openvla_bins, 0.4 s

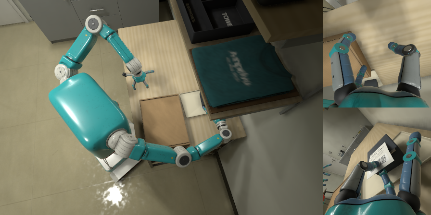R 348 -7 1231, -11 -81 57, 2 57 82, 0, tips 0 -3 121, 85 0 118, 0 5 123, -76 0 121. L -127 -167 1243, 12 30 95, -67 -68 30, 75, tips 0 40 123, 65 0 123, 0 -48 123, -98 0 106. Base. Camera 1226, 0 -39 -92

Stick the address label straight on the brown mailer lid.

128 123 114 128 128 128 0 128 128 128 128 128 128 128 128 128 128 128 128 128 128 128 128 128 128 151 128 128 128 128 128 128 128 128 128 128 128 128 128 128 128
